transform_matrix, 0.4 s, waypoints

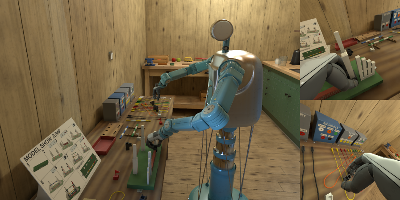R 514 -421 152, 6 4 -100, 58 -81 1, 34, tips 15 22 124, 21 71 126, 4 72 126. L 447 230 62, -1 -44 -90, -100 -4 3, 20, tips 15 -28 125, 21 -62 126, 4 -63 125. Base. Camera 299 1432 725, 14 -94 -30, -99 -14 -1
right matrix: 0.810 0.584 0.062 0.514 0.582 -0.812 0.038 -0.421 0.073 0.006 -0.997 0.152; gripper: 0.034; thumb: 0.015 0.022 0.124; index: 0.021 0.071 0.126; middle: 0.004 0.072 0.126
left matrix: 0.055 -0.998 -0.012 0.447 -0.899 -0.044 -0.437 0.230 0.435 0.034 -0.900 0.062; gripper: 0.020; thumb: 0.015 -0.028 0.125; index: 0.021 -0.062 0.126; middle: 0.004 -0.063 0.125
base: 0.000 0.000 0.000

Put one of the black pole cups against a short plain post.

right matrix: 0.951 0.157 0.268 0.518 0.152 -0.988 0.038 -0.486 0.271 0.005 -0.963 0.124; gripper: 0.036; thumb: 0.015 0.021 0.124; index: 0.021 0.072 0.126
left matrix: 0.057 -0.998 -0.014 0.447 -0.899 -0.045 -0.436 0.233 0.434 0.037 -0.900 0.070; gripper: 0.033; thumb: 0.015 -0.022 0.124; index: 0.021 -0.071 0.126; middle: 0.004 -0.070 0.125
